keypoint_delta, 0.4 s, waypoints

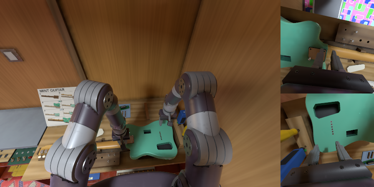R 164 686 431, 0 100 1, -99 0 -10, 54. L -108 735 326, 1 100 0, -99 1 -10, 26. Base. Camera 847, 0 70 72, 100 0 0

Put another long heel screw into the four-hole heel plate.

R500500500500500500500500500 L452524455498500499498501499 B500500500
